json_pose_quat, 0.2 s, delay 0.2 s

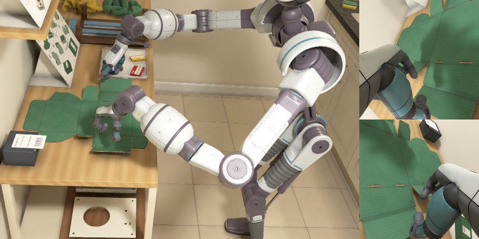R 794 -210 88, 11 -15 -98, 67 74 -4, 19, tips 24 31 134, 25 86 135, 8 54 93. L 795 214 81, 11 17 -98, -70 71 4, 26, tips 25 -26 134, 25 -90 135, 8 -54 93. Base. Camera 722 1582 1246, -12 -78 -61, -99 7 11
{"right": {"position": [0.794, -0.210, 0.088], "rotation": [0.077, 0.354, 0.931, -0.051], "gripper": 0.019, "thumb": [0.024, 0.031, 0.134], "index": [0.025, 0.086, 0.135], "middle": [0.008, 0.054, 0.093]}, "left": {"position": [0.795, 0.214, 0.081], "rotation": [0.084, -0.373, 0.922, 0.058], "gripper": 0.026, "thumb": [0.025, -0.026, 0.134], "index": [0.025, -0.090, 0.135], "middle": [0.008, -0.054, 0.093]}, "base": [0.000, 0.000, 0.000]}

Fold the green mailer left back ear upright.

{"right": {"position": [0.800, -0.148, 0.111], "rotation": [0.012, 0.260, 0.966, -0.004], "gripper": 0.012, "thumb": [0.024, 0.035, 0.133], "index": [0.026, 0.078, 0.135], "middle": [0.009, 0.054, 0.093]}, "left": {"position": [0.840, 0.203, 0.080], "rotation": [0.058, -0.377, 0.924, -0.010], "thumb": [0.024, -0.026, 0.133]}}
